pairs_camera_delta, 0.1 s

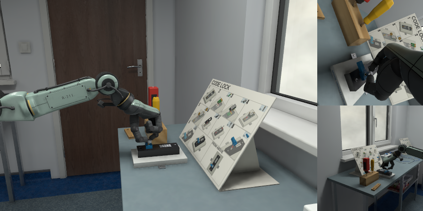R -30 131 855, 24 97 1, 76 -19 63, 3, tips 21 39 128, 24 70 130, 8 53 81, -14 50 72. Base. Camera 398, -1 -97 -24

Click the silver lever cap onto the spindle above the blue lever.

position x=+1 y=+4 z=+2 rotation rx=+0.0 ry=+0.0 rz=+0.1 grip=-3 thumb thumb_x=+2 thumb_y=+3 thumb_z=+0 index index_x=+0 index_y=-3 index_z=-1 middle middle_x=+0 middle_y=+0 middle_z=+1 ring ring_x=+0 ring_y=+0 ring_z=+0 | base forward=+0 left=+0 turn_left=+0.0
